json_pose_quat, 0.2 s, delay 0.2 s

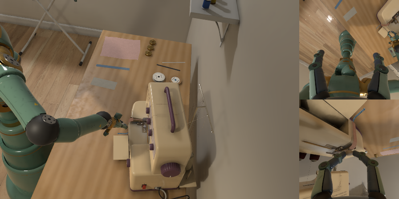R 357 -390 162, 62 12 -78, -21 98 -2, 9, tips 0 -10 96, 0 10 97. L 358 -14 566, 0 0 -100, 0 -100 0, 83, tips 0 50 96, 0 -49 97. Camera 5 -888 1069, 45 46 -77, 79 -61 10
{"right": {"position": [0.357, -0.390, 0.162], "rotation": [0.331, -0.104, 0.937, 0.025], "gripper": 0.009, "thumb": [0.000, -0.010, 0.096], "index": [0.000, 0.010, 0.097]}, "left": {"position": [0.358, -0.014, 0.566], "rotation": [0.001, -1.000, -0.001, 0.001], "gripper": 0.083, "thumb": [0.000, 0.050, 0.096], "index": [0.000, -0.049, 0.097]}}

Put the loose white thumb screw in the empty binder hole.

{"right": {"position": [0.398, -0.422, 0.159], "rotation": [0.331, -0.105, 0.937, 0.026], "gripper": 0.000, "thumb": [0.000, -0.004, 0.094], "index": [0.000, 0.002, 0.093]}, "left": {"position": [0.358, -0.015, 0.566], "rotation": [0.000, -1.000, -0.001, 0.000]}}
